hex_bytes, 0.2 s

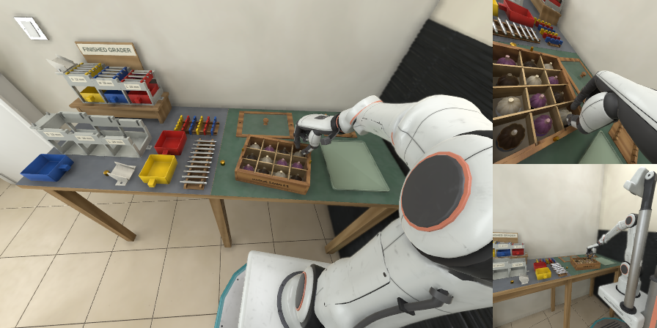R 228 537 529, -4 100 7, -51 -8 86, 3, tips 21 48 176, 22 84 178, 9 62 105, -14 57 94, -30 56 84. Base. Camera 614, 0 77 64, 100 0 0

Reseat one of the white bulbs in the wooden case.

8057F886E800800800FFD8008297FF8097CE802800800800800800800800800800800800800
